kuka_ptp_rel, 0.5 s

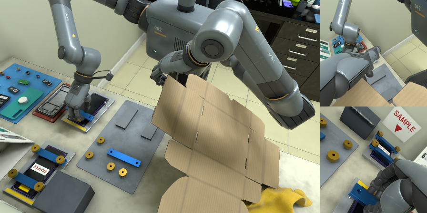R joints 109 78 -112 120 -114 47 -112, 512 -148 871, 2 -4 -100, 99 15 1, 18, tips 16 29 123, 25 64 125, 6 64 124, -13 42 57. L joints 53 72 -2 125 133 -104 0, 359 169 1116, -23 11 -97, -12 98 14, 0, tips 67 -95 79, 27 -81 105, 6 -85 111, -16 -79 106. Torso joints 546. Camera 755 350 1516, -55 -33 -77, -57 82 5

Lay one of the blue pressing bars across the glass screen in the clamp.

R: PTP_REL {A1 -1.57, A2 -1.07, A3 -0.18, A4 -0.18, A5 -2.46, A6 -0.58, A7 2.05}
R: GRIP(3.2)
R: SET_thumb({thumb_x -1.1, thumb_y -12.5, thumb_z 5.5})
R: SET_index({index_x 0.5, index_y 6.3, index_z 2.0})
R: SET_middle({middle_x 0.0, middle_y 5.8, middle_z 2.2})
R: SET_ring({ring_x -0.2, ring_y 1.3, ring_z -0.5})
